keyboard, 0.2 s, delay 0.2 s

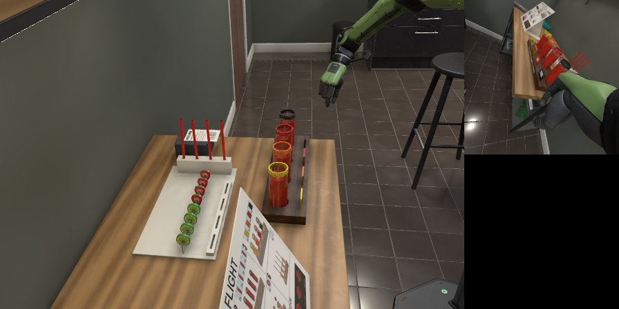R 320 700 1394, -7 100 -4, -64 -8 -76, 15, tips 15 26 124, 15 68 126, 6 44 74, -10 40 66. Base. Camera 1644, -3 55 84, 100 6 0

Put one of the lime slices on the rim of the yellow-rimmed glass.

> r22 x4 thumb -1 0 0
